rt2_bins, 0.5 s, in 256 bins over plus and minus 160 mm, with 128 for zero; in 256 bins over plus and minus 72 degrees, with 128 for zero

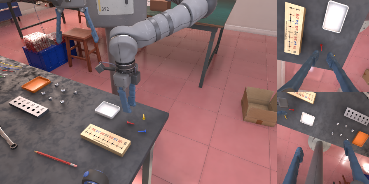R 393 -137 287, 0 0 -100, 0 -100 0, 124. L 568 50 90, 1 4 -100, -90 45 1, 24. Camera 1103 52 562, -79 5 -61, 6 100 0

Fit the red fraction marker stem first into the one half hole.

0 128 128 128 128 128 128 0 129 123 109 128 128 136 205
